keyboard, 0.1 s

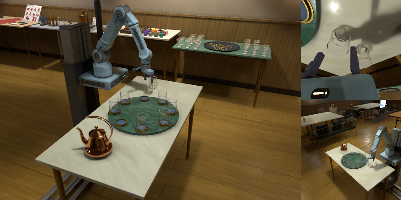R -32 714 1687, 0 100 0, -60 1 80, 72. Base. Camera 827, 0 47 88, 100 0 0

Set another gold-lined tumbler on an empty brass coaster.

> f9 w1
